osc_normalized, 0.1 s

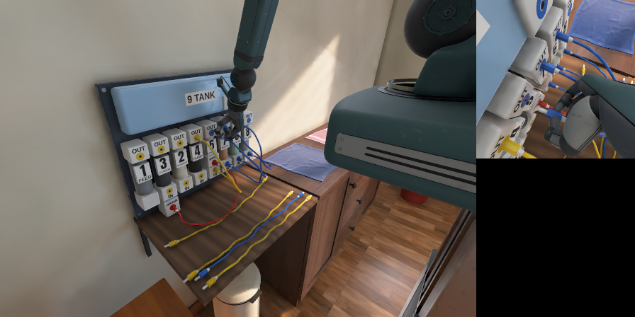R 594 8 258, 43 57 -70, -2 -77 -63, 1, tips 16 36 106, 18 58 109, 6 45 62. Camera 13 476 550, 64 -62 -45, -70 -71 -2

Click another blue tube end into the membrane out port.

[0.002, -0.004, -0.002, 0.000, 0.000, 0.000, 1.00, 0.000, 0.000, 0.000, 0.000, 0.000, 0.000, 0.000, 0.000, 0.000]
